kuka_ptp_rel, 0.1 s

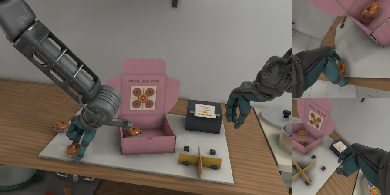R joints -66 20 -11 120 -165 10 163, 108 -167 129, 8 9 -99, 90 42 11, 16, tips 15 31 124, 24 62 125, 6 62 125, -10 40 66. L joints -47 25 -45 91 121 77 -69, -36 261 24, -21 32 -92, -83 -56 -1, 44, tips 15 -6 124, 15 -87 125, 6 -43 74, -10 -40 66. Torso joints 677. Base. Camera -695 -104 497, 90 23 -38, 27 -96 5

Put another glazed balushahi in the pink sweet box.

L: GRIP(39.2)
L: SET_thumb({thumb_x 0.0, thumb_y -6.2, thumb_z 0.0})
L: SET_index({index_x -0.1, index_y 6.2, index_z -0.3})
